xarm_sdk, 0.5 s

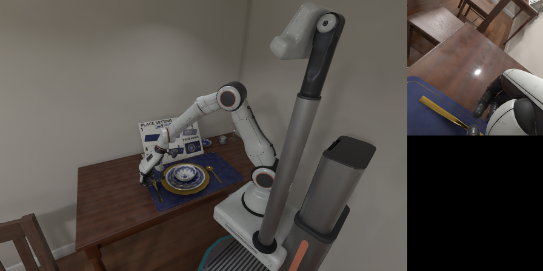R 542 284 45, -3 -15 -99, 23 96 -15, 4, tips 24 48 154, 25 85 156, 9 62 105, -14 57 94, -31 55 84. Base. Camera -213 643 770, 65 -61 -46, -67 -74 4
arm.set_servo_cartesian([542.4, 283.6, 45.0, -171.3, 0.3, 166.6])
arm.set_gripper_position(28)
arm.move_thumb(24.5, 47.9, 154.2)
arm.move_index(25.5, 85.3, 156.5)
arm.move_middle(9.2, 61.9, 104.9)
arm.move_ring(-14.3, 57.1, 93.7)
arm.move_little(-30.7, 55.3, 84.4)
base.move(0.0, 0.0, 0.0)

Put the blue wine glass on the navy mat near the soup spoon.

arm.set_servo_cartesian([542.3, 283.6, 48.5, -171.2, 0.1, 166.6])
arm.set_gripper_position(56)
arm.move_thumb(24.5, 42.4, 160.7)
arm.move_index(24.0, 93.8, 165.5)
arm.move_middle(8.7, 60.4, 112.9)
arm.move_ring(-14.3, 57.1, 95.7)
arm.move_little(-30.1, 55.3, 85.4)
